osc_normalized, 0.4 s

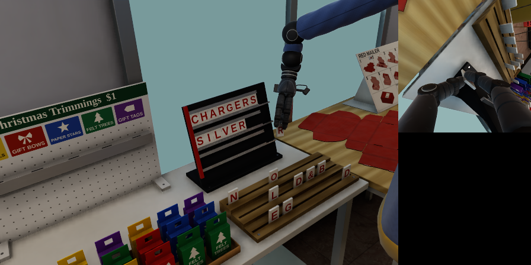R 719 -465 98, -17 49 -86, -48 72 50, 22, tips 0 -9 176, 15 8 177, -15 62 178. Camera 78 490 627, 69 -58 -43, -67 -74 -9

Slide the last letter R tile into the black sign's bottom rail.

[0.028, 0.164, 0.006, -0.045, -0.030, -0.137, 0.91, 0.000, 0.000, 0.000, 0.000, 0.000, 0.000, 0.000, 0.000, 0.000]
